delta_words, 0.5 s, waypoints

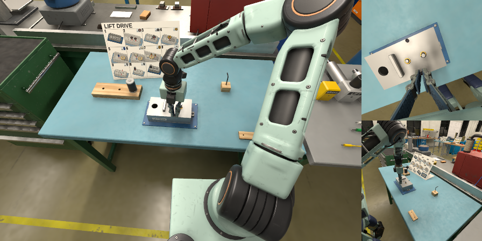R -28 606 431, 0 100 0, 98 0 -21, 8. Base. Camera 693, 0 84 54, 100 0 0

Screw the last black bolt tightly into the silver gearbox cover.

R up 1 near 1 cw 63 tipright 1 close 8 B501500500
